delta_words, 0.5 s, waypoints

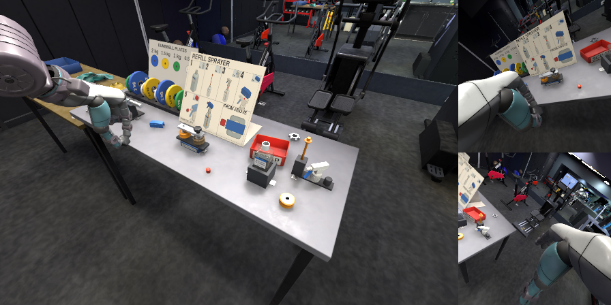R 530 102 123, 0 100 0, 27 0 96, 119, tips 21 -14 152, 30 130 154, 6 130 155. L -277 307 405, 0 100 0, -17 0 -99, 10, tips 21 -37 153, 23 -79 155, 9 -56 78. Base. Head 15 42. Camera 1373, 0 67 74, 100 0 0

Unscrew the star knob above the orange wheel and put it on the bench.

R away 1 tipaway 0t500500500i500500500 L right 101 down 51 away 38 tipaway 0 close 10t503481494i504519493m500500500 B500500500 E500500
